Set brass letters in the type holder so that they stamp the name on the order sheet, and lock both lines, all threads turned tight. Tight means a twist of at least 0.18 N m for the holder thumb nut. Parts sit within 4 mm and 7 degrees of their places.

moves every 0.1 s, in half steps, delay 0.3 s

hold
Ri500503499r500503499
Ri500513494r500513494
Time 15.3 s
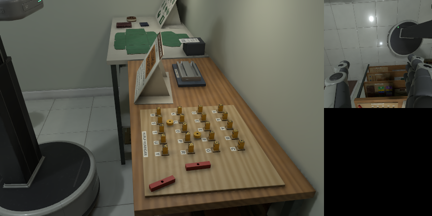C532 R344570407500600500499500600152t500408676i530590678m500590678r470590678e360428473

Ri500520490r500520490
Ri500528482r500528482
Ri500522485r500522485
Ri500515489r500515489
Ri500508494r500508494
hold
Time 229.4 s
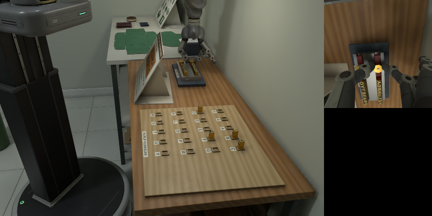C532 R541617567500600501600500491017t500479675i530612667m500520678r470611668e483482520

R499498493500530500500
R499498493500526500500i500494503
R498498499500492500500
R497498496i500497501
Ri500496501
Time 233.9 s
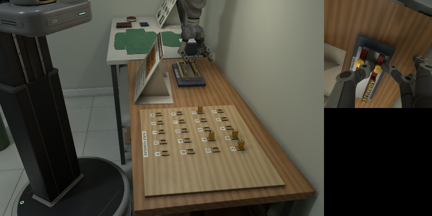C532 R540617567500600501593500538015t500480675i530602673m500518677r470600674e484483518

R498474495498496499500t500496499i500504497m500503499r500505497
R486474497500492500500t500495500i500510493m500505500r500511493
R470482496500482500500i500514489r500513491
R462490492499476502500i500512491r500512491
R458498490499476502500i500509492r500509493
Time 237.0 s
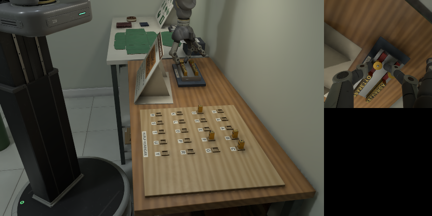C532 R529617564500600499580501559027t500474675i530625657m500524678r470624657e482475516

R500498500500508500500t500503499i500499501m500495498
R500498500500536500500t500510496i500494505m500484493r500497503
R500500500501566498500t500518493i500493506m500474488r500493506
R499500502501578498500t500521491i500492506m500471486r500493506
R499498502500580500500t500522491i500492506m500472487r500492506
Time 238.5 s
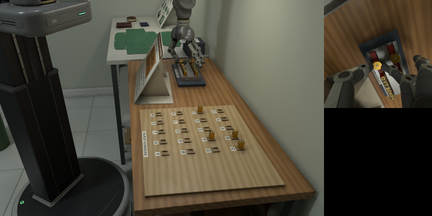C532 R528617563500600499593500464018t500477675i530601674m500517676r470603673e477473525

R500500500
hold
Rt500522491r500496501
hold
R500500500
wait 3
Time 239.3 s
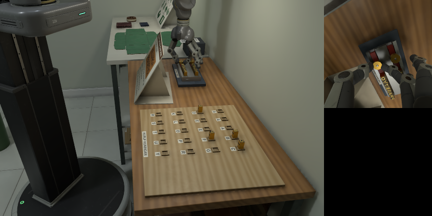C532 R528617563500600499593499464018t500477675i530595676m500518676r470594676e477473525

Rt500521491m500474488
R502498501500500500500t500510496m500487495
R503498504500498500500t500499500m500500501
R504498504t500498500m500501500
R503498504500492500500t500498500m500502500
R502500501500464500500
R501500498500436500500i500502499m500502500r500502499
R501500498499420502500
R500500500501414503500
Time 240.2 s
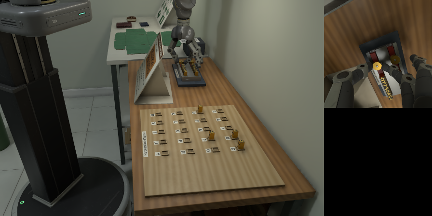C532 R529617564500600499596499471023t500474675i530595676m500520677r470594676e477473525

R500500500502418501500
R500500500500430500500m500501500
R498500499500452500500t500501500i500508496m500502500r500509496
R498500499500474500500t500500501i500518490m500503501r500518490
R500500500500488500500i500519489r500519489
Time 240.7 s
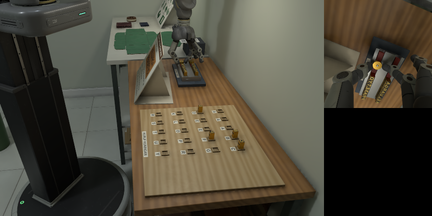C532 R529617564500600499590500544024t500473675i530596675m500521677r470596675e481474518

R500500500i500517489m500502501r500517489
Rt500499500i500512491m500502501r500511492
Ri500508493r500509493
Ri500505495
R497500501i500503497r500504497
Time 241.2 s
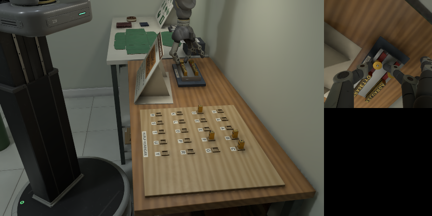C532 R529617564501600499580500560027t500473676i530617663m500524678r470617663e482475517

R496500503
Ri500502499r500501499
hold
hold
R500498500500502500500t500505500m500495500
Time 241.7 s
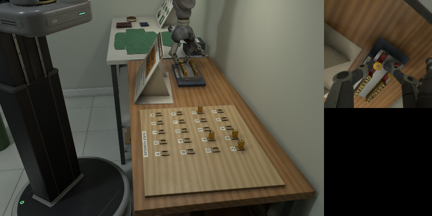C532 R528617564500600499580500560029t500473676i530624657m500525678r470625657e482475517

hold
R500500500500502500500t500505500m500495500
Rt500499500m500494500
R500500500500502500500t500504498i500499501m500493497r500502498
R500500500500508500500t500513495i500496503m500480492r500499500
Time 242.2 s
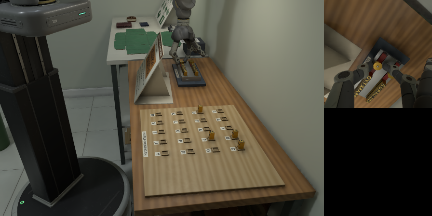C532 R528617564500600499581500559023t500475676i530625657m500521678r470622660e482475517

R498500499500536500500t500522491i500492506m500470485r500496504
R498500499500564500500t500523491i500492507m500468484r500493505
R500498500500578500500i500492506m500468484r500493505
R500498500500582500500i500492506m500467484r500492506
R500498500500582500500i500491506r500492505
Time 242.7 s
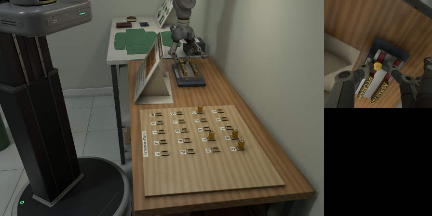C532 R528617564500600499591500542018t500478675i530619661m500519678r470618663e481474518

R500498500501576498500i500497502r500492505
R500498500501554498500i500501499r500496502
R500498500500530500500r500495503
R499500497500488500500r500495503
hold
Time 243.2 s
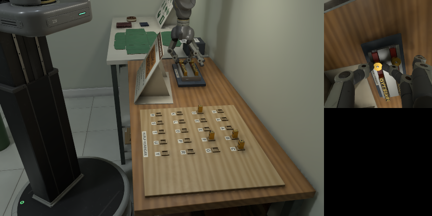C532 R528617564500600500596499472019t500477675i530604673m500519678r470606671e477473525

hold
hold
hold
R500500500500500500500
hold
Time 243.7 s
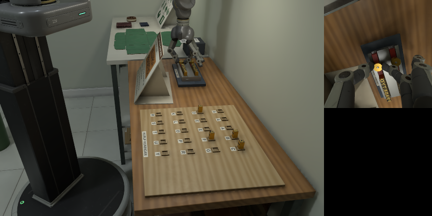C532 R528617565501600500596499473019t500477675i530602674m500519678r470601674e477473525

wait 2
R500500496499498502500t500514495i500504498m500477491
R499500493499496502500t500503499i500501499m500494498
R499500493499496502500t500499500i500501500m500501500
R498500495499492502500t500498500i500499501m500502500
R500502496500468500500t500497500m500503500
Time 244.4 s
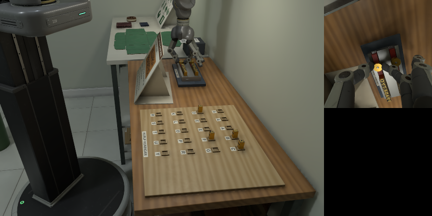C532 R528617565500600500596500474019t500477675i530602674m500519678r470601674e477473525

R499500497500442500500
R500500500500428500500t500497500i500503498m500504500r500504497
R500500504502422501500t500500499
R499502502501426503500t500501500m500505500r500504498
R501500498499436502500t500501500m500505500
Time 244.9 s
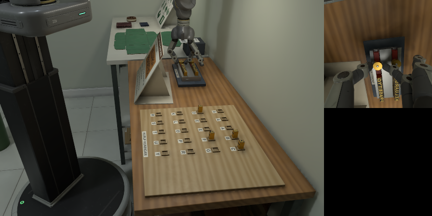C532 R528617564500600499600500498024t500474676i530602674m500521678r470601674e479473522

R500500500500456500500i500505497m500502500r500503498
R500500500500476500500i500512492m500499500r500510493
Rt500499500i500510493r500513491
Ri500514489r500515489
Ri500510492r500511492
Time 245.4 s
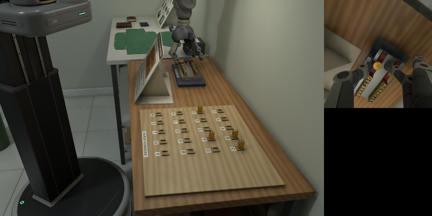C532 R528617564500600500582500557030t500474676i530604673m500527678r470605672e482475517

Ri500508494r500507494
Rt500504500i500510492m500496500r500504496
hold
R499500502t500504500m500495500
R497500501500502500500t500504500m500495500
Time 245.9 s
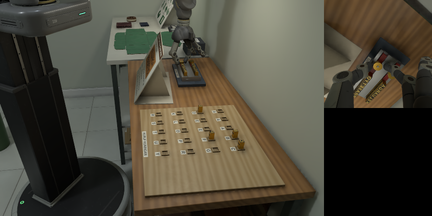C532 R528617564499600500580501560029t500473676i530617664m500525678r470623659e482475517

Rt500500501m500499500
R500498500500502500500t500508497i500501499m500488495r500503497
R500500500500508500500t500516494i500497502m500475489r500499500
R500500500500536500500t500523490i500493506m500466483r500496503
R500498500500566500500i500491507r500494504
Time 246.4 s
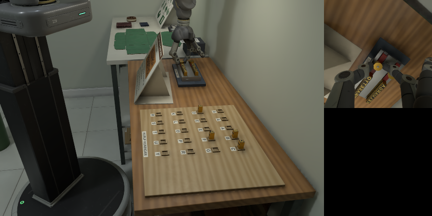C532 R528617564499600500581501559022t500476676i530622659m500522679r470620661e482475517

R499498502500578500500i500493505r500496503
R498498504501578498500i500494504m500468485r500497502
R496498507501560498500i500495504m500470486
R498498504500538500500i500494504
R499498502500528500500
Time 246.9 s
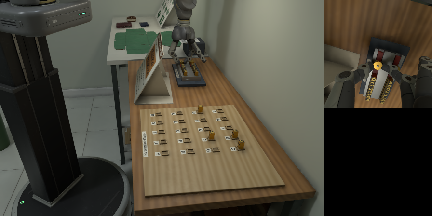C532 R528617564499600499598501521018t500477675i530612667m500518677r470609670e480474520

R499498502500528500500
R499498502500528500500m500469485r500503498
R500500500500526500500
R500500500500520500500
R499500497500492500500
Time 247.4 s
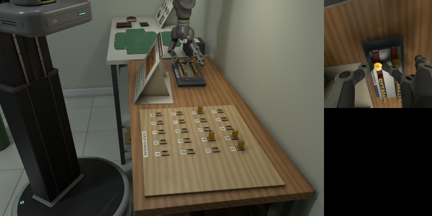C532 R528617564500600500598500481018t500478675i530605672m500519677r470605672e478473524

hold
hold
R499500497
hold
Rt500512496m500481493r500501499
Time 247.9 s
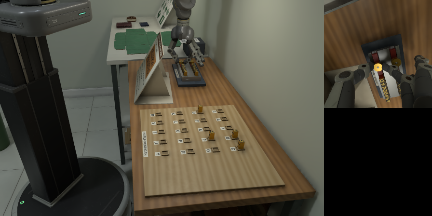C532 R528617565500600500597500476019t500478675i530605672m500519677r470605672e477473525

R499498497t500501500m500498500r500501500
R499496497t500499500m500501500
R499496497t500497500m500502500r500502499
R499488497t500497499m500503499
R501472498t500493499i500505497m500507499r500505497
R501456498t500485500i500511492m500516500r500511492
R500442496t500479501i500510493m500522501r500509494
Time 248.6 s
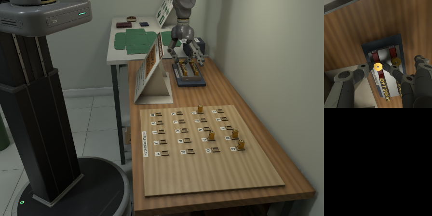C532 R528617565500600500597500476024t500475676i530605672m500523678r470606672e477473525

R505436489
R511436474i500513489m500510500r500510492
R516446459i500512490r500510492
R521460450r500507494
R522476446i500508493r500504496
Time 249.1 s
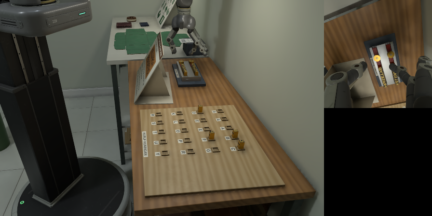C532 R529602563500600500597500476064t500456676i530613667m500544678r470615665e474464522

R523490449i500505496r500503497
R520498456r500504496
R512500468
R506500483
R504500493
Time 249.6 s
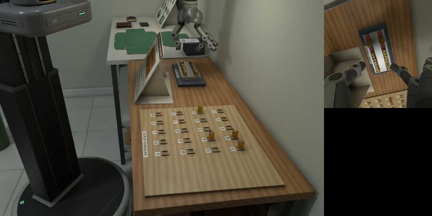C532 R535595549500600500597500476069t500453676i530624658m500545678r470621661e474457513

hold
hold
hold
hold
hold
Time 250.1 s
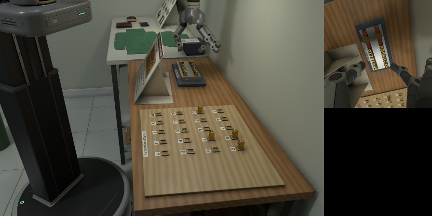C532 R536595546500600500597500476069t500453676i530625657m500545678r470621660e475457510

hold
hold
hold
hold
hold
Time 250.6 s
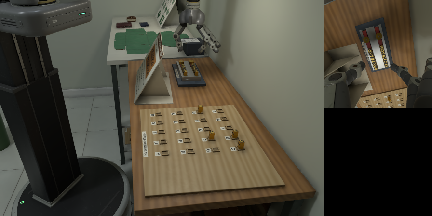C532 R536595546500600500597500476069t500453676i530625657m500545678r470621660e475457510

done
